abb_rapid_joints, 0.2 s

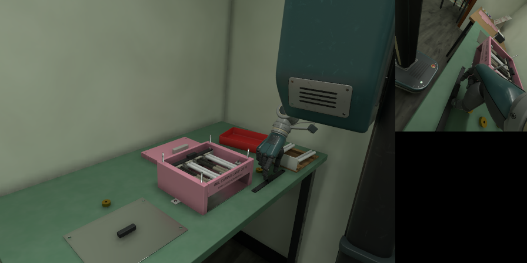R joints 61 83 -118 116 113 -25 -88, 248 -247 833, 0 0 -100, 6 100 0, 34, tips 15 13 124, 16 81 125, 6 42 70, -10 40 61, -21 40 56. Torso joints 806. Camera -114 592 1322, 60 -71 -36, -76 -65 3
MoveAbsJ [61.1,82.8,-117.6,115.5,113.2,-24.7,-88.5], vmax, fine, tool0;
g_MoveTo 34.2;
Set_thumb [15.0,12.6,124.2];
Set_index [15.6,81.1,125.3];
Set_middle [6.2,42.4,69.8];
Set_ring [-9.9,39.8,61.1];
Set_little [-21.4,39.8,55.6];
Set_torso [806.2];

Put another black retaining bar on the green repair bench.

MoveAbsJ [62.1,84.7,-116.8,117.5,111.4,-26.5,-86.3], vmax, fine, tool0;
g_MoveTo 35.4;
Set_thumb [15.2,12.1,124.2];
Set_index [15.6,81.5,125.3];
Set_middle [6.2,43.4,73.3];
Set_ring [-9.9,40.6,64.6];
Set_little [-21.1,39.5,57.1];
